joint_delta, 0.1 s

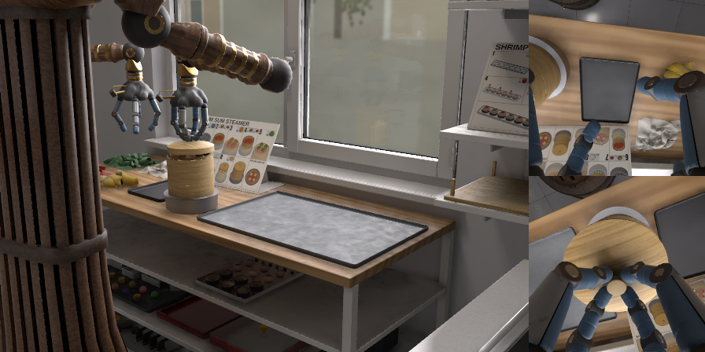R joints 27 70 -90 113 71 -98 69, 555 12 271, -1 -1 -100, 96 27 -1, 24, tips 0 -22 179, 21 0 179, -1 21 180, -22 -1 179. L joints 63 77 -97 125 73 -93 15, 554 269 282, 3 3 -100, -67 75 0, 80, tips 0 50 179, 144 0 160, 0 -49 179, -146 0 158. Torso joints 490. Base. Camera -1127 -1369 670, 82 52 -25, 53 -85 0

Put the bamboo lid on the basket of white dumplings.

R499500492497494513500485t500505497i493501497m500493496r507500496 L499500500500500500501499t500499500i503500497m500500500r499500500
